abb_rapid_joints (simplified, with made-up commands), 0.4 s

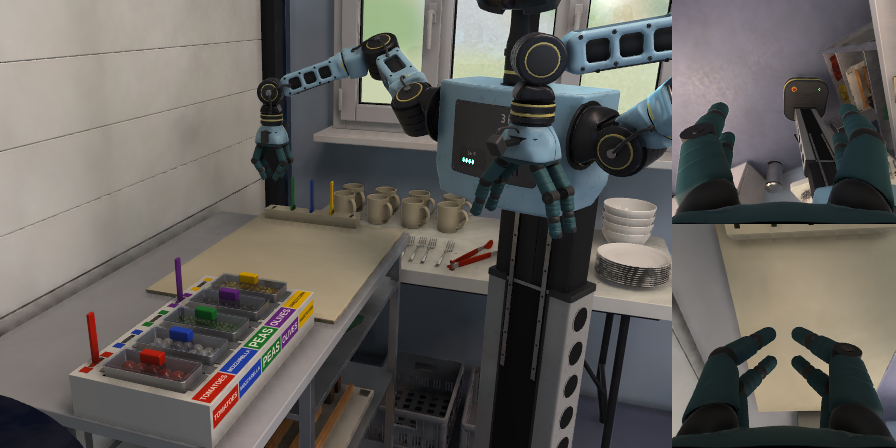R joints 53 129 -83 88 -65 70 17, 141 -688 192, 0 0 -100, -48 88 0, 15, tips 19 -16 131, 19 16 131, -19 16 131, -19 -16 132. L joints -11 131 33 126 -48 79 -42, 347 220 338, 0 0 -100, 0 -100 0, 112, tips 19 66 131, 19 -66 131, -19 -66 131, -19 66 131. Torso joints 784. Base. Camera 1136 716 619, -62 -71 -32, -76 65 1
T_ROB_R: MoveAbsJ [53.0,129.3,-82.6,87.7,-64.9,69.6,17.0], v10, fine, tool0;
T_ROB_R: g_MoveTo 15.4;
T_ROB_R: Set_thumb [18.5,-15.8,131.2];
T_ROB_R: Set_index [18.6,15.7,130.9];
T_ROB_R: Set_middle [-18.6,16.3,131.0];
T_ROB_R: Set_ring [-18.6,-16.2,131.5];
T_ROB_L: MoveAbsJ [-10.8,130.8,32.9,126.4,-47.5,79.4,-41.7], v10, fine, tool0;
T_ROB_L: g_MoveTo 111.7;
T_ROB_L: Set_thumb [18.6,66.1,131.0];
T_ROB_L: Set_index [18.6,-66.1,131.0];
T_ROB_L: Set_middle [-18.6,-66.1,131.0];
T_ROB_L: Set_ring [-18.6,66.1,131.0];
Set_torso [784.4];
Set_base [0.0,0.0,0.0];

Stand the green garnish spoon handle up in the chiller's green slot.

T_ROB_R: MoveAbsJ [60.1,126.3,-93.3,65.5,-61.9,73.2,-3.4], v300, fine, tool0;
T_ROB_R: Set_index [18.6,16.3,130.9];
T_ROB_R: Set_middle [-18.6,15.6,131.4];
T_ROB_R: Set_ring [-18.6,-16.1,131.6];
T_ROB_L: MoveAbsJ [-10.9,130.9,32.9,126.3,-47.5,79.4,-41.7], v10, fine, tool0;
Set_base [0.1,0.0,0.0];
